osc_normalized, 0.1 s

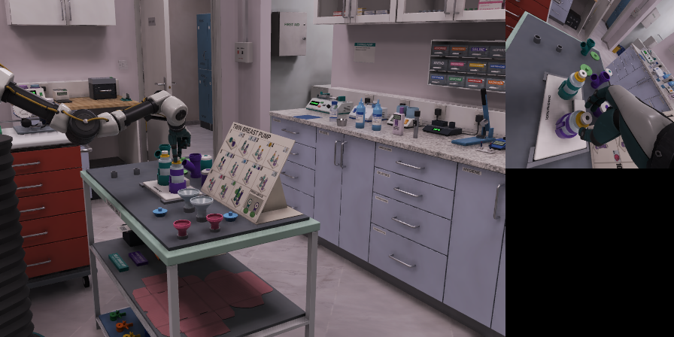R 551 -493 165, 1 1 -100, 86 51 2, 40, tips 15 19 125, 24 74 125, 6 74 125, -10 41 63, -22 40 56. Base. Camera -926 -1654 613, 84 47 -26, 49 -87 0

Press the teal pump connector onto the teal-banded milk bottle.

[0.000, 0.000, 0.000, 0.000, 0.000, 0.000, 0.17, 0.000, 0.000, 0.000, 0.000, 0.000, 0.000, 0.000, 0.000, 0.000, 0.000, 0.000, 0.000, 0.001, 0.000, 0.007, 0.000, 0.000, 0.000]
